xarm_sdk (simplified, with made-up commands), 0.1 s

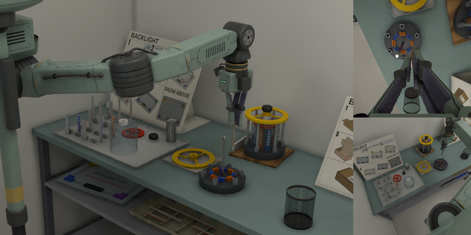R 678 -390 198, 0 -1 -100, 97 -23 0, 3. Camera -604 -1301 827, 70 61 -37, 67 -75 2
arm.set_servo_cartesian([678.4, -389.5, 198.0, 179.8, 0.4, 76.7])
arm.set_gripper_position(22)

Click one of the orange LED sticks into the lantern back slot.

arm.set_servo_cartesian([678.4, -389.6, 192.0, 179.8, 0.4, 76.7])
arm.set_gripper_position(1)
